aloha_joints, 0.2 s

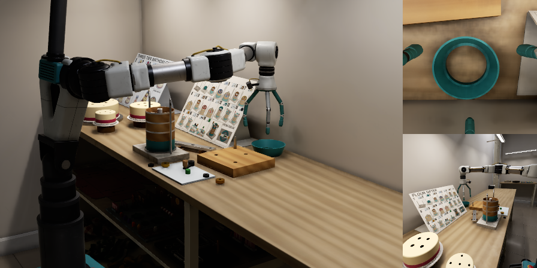R joints 105 31 -97 65 97 -91 -19, 755 -264 112, -1 0 -100, 60 80 -1, 146, tips 0 -79 200, 68 39 199, -69 40 199. Torso joints 249. Base. Camera -807 -1788 674, 61 75 -26, 78 -63 0
[1.839, 0.546, -1.687, 1.139, 1.692, -1.586, -0.337, 0.83, 0.000, -0.079, 0.200, 0.068, 0.039, 0.199, -0.069, 0.040, 0.199, 0.249, 0.000, 0.000, 0.000]

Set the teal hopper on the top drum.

[1.798, 0.523, -1.689, 1.059, 1.664, -1.543, -0.398, 0.84, 0.000, -0.080, 0.199, 0.069, 0.039, 0.200, -0.069, 0.040, 0.200, 0.249, 0.000, 0.000, 0.000]
